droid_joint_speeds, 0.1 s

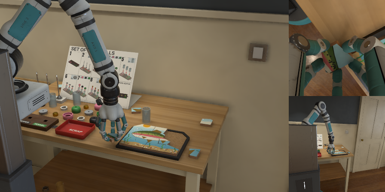R joints 63 30 130 0 20 24, 231 -344 58, 0 0 -100, 6 -100 0, 43, tips 0 -31 147, 26 -9 146, 16 24 146, -16 24 146, -27 -9 146. Torso joints 783. Base. Camera -902 -920 781, 86 33 -40, 35 -94 -1

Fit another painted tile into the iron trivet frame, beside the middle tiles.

[0.00, 0.00, 0.00, 0.00, 0.00, 0.00, 0.82, 0.000, 0.000, 0.000, 0.000, 0.000, 0.000, 0.009, -0.002, 0.008, 0.000, 0.000, 0.000, 0.000, 0.000, 0.000, 0.000, 0.091, -0.047, -0.01]
